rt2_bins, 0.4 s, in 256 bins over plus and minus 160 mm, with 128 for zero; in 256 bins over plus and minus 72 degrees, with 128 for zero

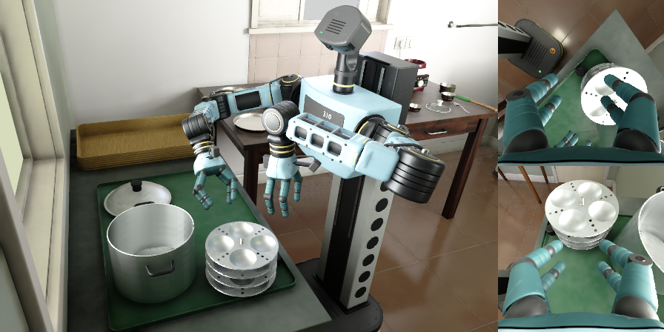R 485 73 155, 0 74 -68, 100 0 0, 50, tips 19 -33 131, 19 33 131, -19 33 131, -19 -33 131. L 372 216 206, -6 12 -99, 80 60 2, 64, tips 19 40 131, 19 -40 131, -19 -39 131, -19 39 131. Base. Camera 848 902 767, -42 -77 -49, -89 45 4

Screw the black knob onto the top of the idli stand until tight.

0 128 128 128 128 128 128 141 128 128 128 128 128 128 128 128 128 128 128 128 122 123 86 123 124 176 109 128 128 128 128 128 128 128 128 128 128 128 128 128 128 128
